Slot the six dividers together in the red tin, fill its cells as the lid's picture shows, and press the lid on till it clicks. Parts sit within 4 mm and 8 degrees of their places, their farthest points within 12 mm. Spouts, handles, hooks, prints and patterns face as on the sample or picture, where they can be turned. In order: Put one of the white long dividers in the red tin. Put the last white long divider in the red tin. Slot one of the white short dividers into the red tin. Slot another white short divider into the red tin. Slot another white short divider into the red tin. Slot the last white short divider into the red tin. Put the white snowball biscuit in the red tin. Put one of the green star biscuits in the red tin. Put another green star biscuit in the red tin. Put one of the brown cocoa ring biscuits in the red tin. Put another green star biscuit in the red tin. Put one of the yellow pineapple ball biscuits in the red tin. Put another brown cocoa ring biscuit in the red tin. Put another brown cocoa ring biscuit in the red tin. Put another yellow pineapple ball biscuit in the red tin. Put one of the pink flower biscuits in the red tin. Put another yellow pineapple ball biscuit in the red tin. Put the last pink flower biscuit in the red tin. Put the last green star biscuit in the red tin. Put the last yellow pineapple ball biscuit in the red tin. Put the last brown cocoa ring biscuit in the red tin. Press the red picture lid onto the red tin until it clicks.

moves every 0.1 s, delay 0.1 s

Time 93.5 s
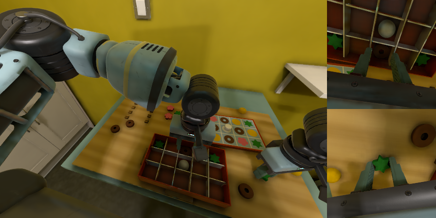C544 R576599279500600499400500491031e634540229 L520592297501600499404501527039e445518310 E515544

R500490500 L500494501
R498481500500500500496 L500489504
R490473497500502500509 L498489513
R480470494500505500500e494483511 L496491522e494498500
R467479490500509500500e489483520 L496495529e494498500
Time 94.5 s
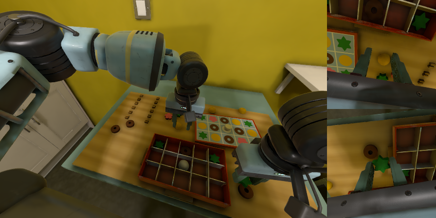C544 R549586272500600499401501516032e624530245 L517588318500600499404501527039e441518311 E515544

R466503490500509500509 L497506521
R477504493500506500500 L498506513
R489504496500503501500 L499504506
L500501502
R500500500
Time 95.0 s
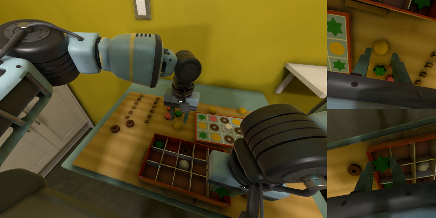C544 R536587268500600499404501527032e612528258 L516589326500600499404501527039e441521311 E515544

hold
R500501500 L500502500
R500505500 L501511499500500501500
R500509500 L501521499
R500508501 L500523499
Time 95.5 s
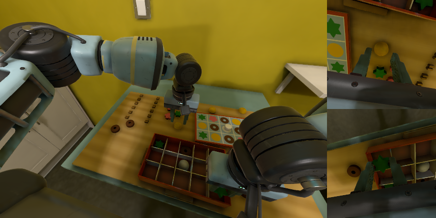C544 R536588268500600499404500527032e612528258 L516593326500600500404500527039e441522312 E515544

R500505501 L500517500
L500509500
L500503500
hold
R500500500500500500510 L500500500501500500497
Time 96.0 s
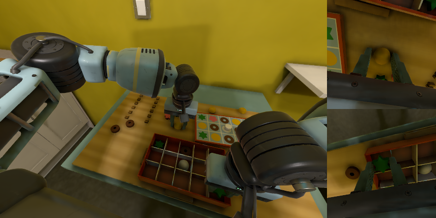C544 R536590268500600499404500527032e612530258 L516599326500600499404500527039e442527313 E515544

R500500500500501499507
L500500500500500500496
R500500500500500500500
L500500500500500500497
hold
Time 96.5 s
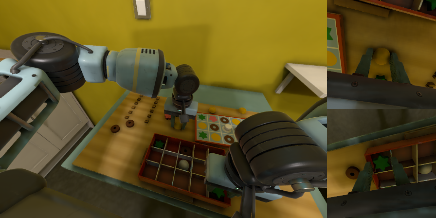C544 R536590268500600499404501528039e612530259 L516599326500600500404500527032e442527313 E515544

R500499500 L500498500
R500496500 L500490500e500491498
R502493500 L499481499
R508493500 L497474491
R514495501 L495471482
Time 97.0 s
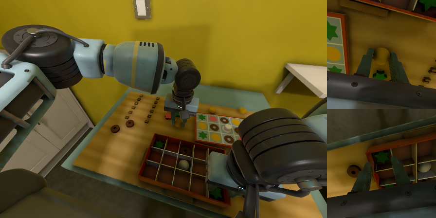C544 R537589268500600499404501528039e612529258 L515594325500600500404500527032e442523312 E515544

R518496501 L492479469
R519498501 L488490458e487486496
R520499501 L487498454e488487496
R520500501 L487500454e491489496
R520501501 L487501454e492492497
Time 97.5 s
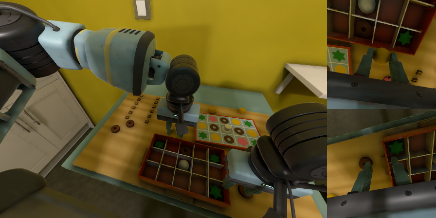C544 R547587268500600499404500528039e620530250 L510586305500600501404500527032e435516310 E515544

R520501501 L487501454e495492497
R518503501 L487500456e500491496
R516505500 L488501459e501492497
R512506501 L491503468499500500500e503495498
R507506501 L494504478e503497499
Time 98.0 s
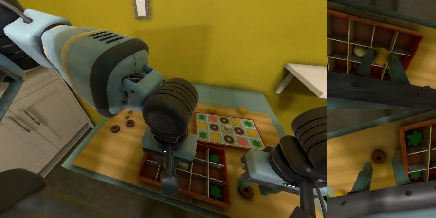C544 R557589269500600499404500528039e627532241 L503586282500600500404500528032e433510308 E515544

L497503489
R501501500
hold
R500500500
R500502500 L500501500
R500511500 L500507500
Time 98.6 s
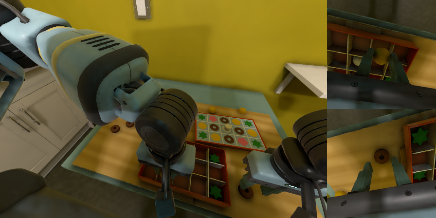C544 R558590269500600499404501528039e628533239 L502587277500600500404500527032e434510308 E515544

R500521500500500501500e502509499 L500513500
R500523500 L500512500500499500500
R500517500 L500506500
R500509499 L500502500
hold
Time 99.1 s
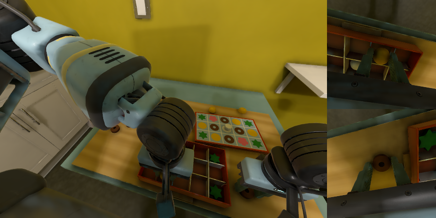C544 R558599269500600499404500528039e629537239 L502591277500600500404500527032e435512308 E515544

R500500500
R500500501500500500497 L501500500500500500508
hold
R500500500500500500496
hold
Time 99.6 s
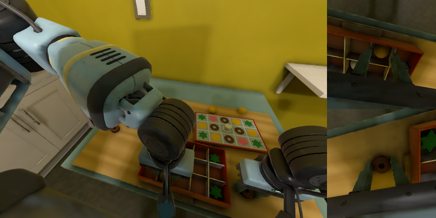C544 R558599269500600499404500527036e629538239 L502592277500600500404500527040e436512308 E515544

L500499500
L500496500
L500492500
L500489500
L499488500
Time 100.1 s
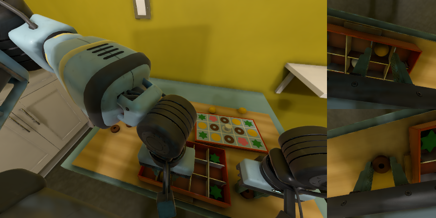C544 R558599269500600499404500527034e629538239 L502589277500600500404500527040e435511308 E515544

L499493500
hold
hold
R500493500 L495500508
R499485500 L488500517
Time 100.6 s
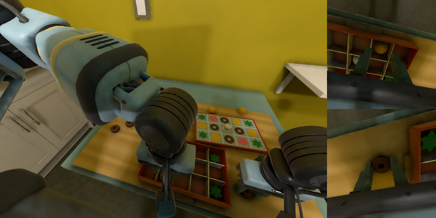C544 R558599268500600499404500528034e629538239 L502587277500600500404500527040e434510308 E515544

R497478501 L480500527e468505500
R494475502 L475500535e462506498
R485477506 L472500540e459508496
R476484510 L470500541500501500500e460510494
R471491514 L469500542e462510492
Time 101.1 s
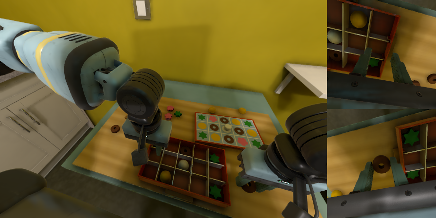C544 R553588271500600499404500528034e626532242 L489587295500600500404500527040e417514307 E515544

R469497514 L470500542500500500500
R469500514 L470500542
R469500514e471496527 L470500542
R470501513e471495524 L471501540
R472501512 L474502537
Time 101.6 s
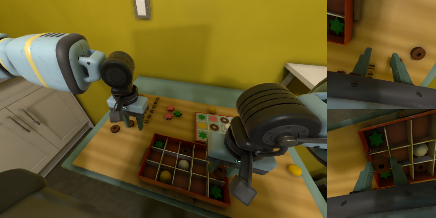C544 R536586278500600499404500527034e612529258 L472587318500600499404500527040e399520302 E515544

R478503510 L480505528
R485505507 L487508519
R493504503 L494505509
hold
hold
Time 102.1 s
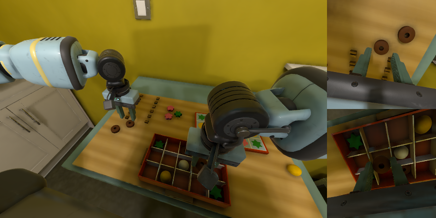C544 R528588282500600499404500528034e603529265 L464590330500600499404500527040e394524301 E515544

hold
R501507501 L500512500
R501513501501500499500 L500522500e503506503
R500511501 L500523499
R500506500 L501516500501500500500
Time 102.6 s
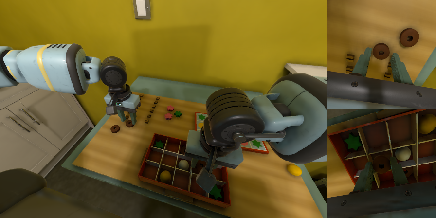C544 R528591282500600500404501528034e603531266 L464596329500600499404500527040e394525301 E515544

L500509500
hold
L500500500
R500500500500499500505 L500500500500500500497
hold
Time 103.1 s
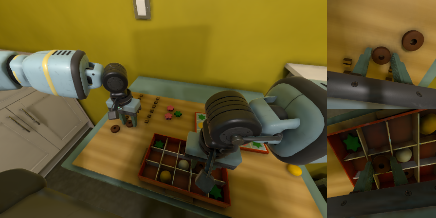C544 R528592282501600500404501527034e603531266 L465599329500600500404500527040e394527302 E515544

hold
L500500500500500500497
hold
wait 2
R500496500
R500492500
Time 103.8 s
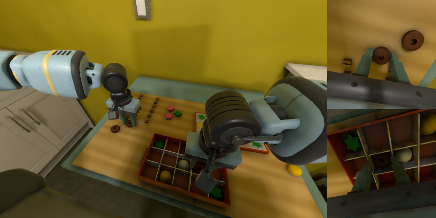C544 R528592282501600500404501527039e603531266 L465599329500600500404500527034e394527302 E515544

R500489500
R500488500
R500492500
hold
hold
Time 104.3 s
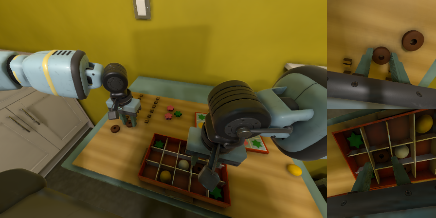C544 R528587282501600500404501527039e603529265 L465599329500600500404500527034e394527302 E515544

R508500501499503500500 L500490500
R518499501499506500500e515498489 L501480499
R529499500500509500500e525498481 L507472492
R537500499500511500500e530499475 L514471484
R542500500500513500500 L523480475
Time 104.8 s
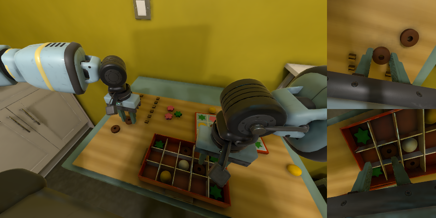C544 R535587283500600499406501535039e609529261 L466592328500600500404500527034e394524301 E515544

R544499501500513500500 L530491468
R545500500500513500500 L532498464e526491509
R545500500500513500500 L532500463e528488508
R544500500500514500500 L532500463
R544500500500514500500 L533500464
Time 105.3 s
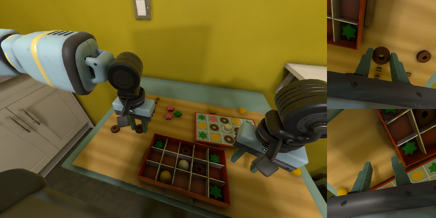C544 R559587282500600499418500557039e625531243 L481586311500600500404499527034e405517305 E515544

R545500500500513499500 L533501464499500500500
R545500500500513499500e514502469 L533501463
R544500500500514500500e513500468 L532500464
R544499500500514500500 L532499464e542491501
R543501500500513500500 L531500465e543490498
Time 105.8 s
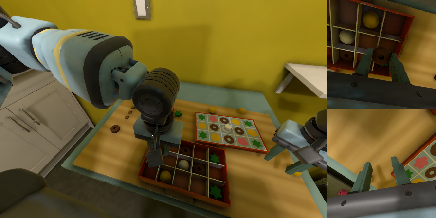C544 R584587282500600499435500576039e635533225 L499586290499600500404499527034e427513308 E515544

R539503501500511500500 L529501468
R529507500500509499500 L523503475
R518509500500506499500 L515504483
R508506500 L507503491
hold
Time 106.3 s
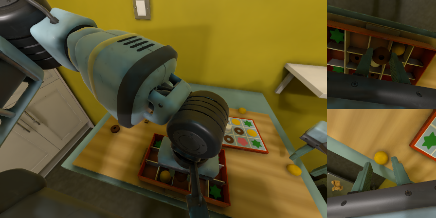C544 R602590282500600499451501587039e638536215 L513587275499600500404499527034e446510307 E515544

R500500500
hold
R500502500 L500501500
R500511501 L500507500
R500520501 L500513500500500499500
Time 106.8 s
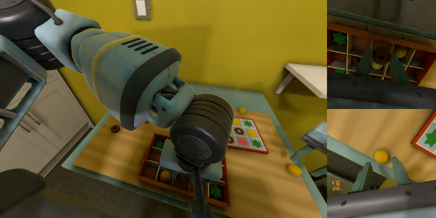C544 R603591282500600499451501587039e638536214 L513588274500600499404500527034e447510307 E515544

R500521501 L500511500
R500517500501500501500 L500506500
R500509500
R500503500
L500500500
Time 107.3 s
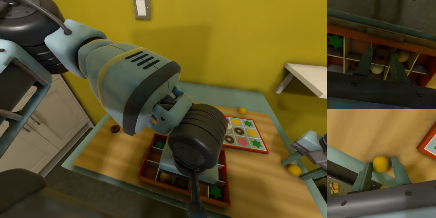C544 R603600282499600500451500587039e638540214 L513592274501600499404501527034e448512308 E515544

R500500500500500500497 L500500500500500500505
R500499500500500500496
hold
R500500500500500500497
hold
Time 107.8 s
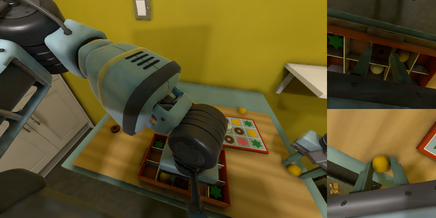C544 R603600282499600500451500587032e638540214 L513592274501600499404501527039e448512308 E515544

R500500500500500500497
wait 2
R500499500500500500496 L500499501
R500491500500500500509 L499493504500501500500
R498481500 L499487509500503500500
R490472499500502500500 L498488522500507500500e485497501
R480469498499505499509 L496493536500511500500
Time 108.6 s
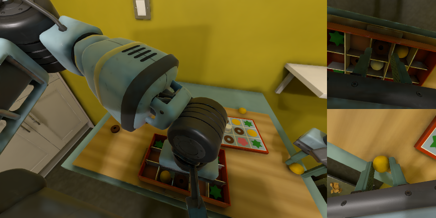C544 R603595283499600500451500587031e638539214 L513589276501600499404501529039e446512308 E515544

R466478499499508499509 L495497544500514500500
R455491498500510500500e492490524 L494499546500515501500
R450498498500511501509e490491528 L495500547500515501500
R450500497500512501500e488490530 L495500546500515500500
R450501497500512500500 L495500547501515500500
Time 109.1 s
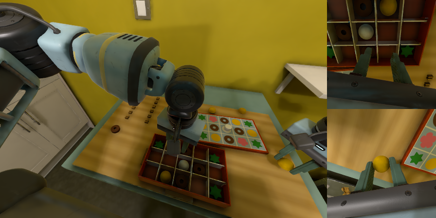C544 R583586282500600500466500594031e635533225 L511587299500600499415500552039e436517310 E515544

R450500498500512500500 L495500547501515500500e493507502
R450500498500512501500 L495500547501515500500e497507502
R451500497500512501500 L495500546500515500500e498508502
R452501497500512500500 L495501544500514500500
R455502498500511500500 L496502541501513500500
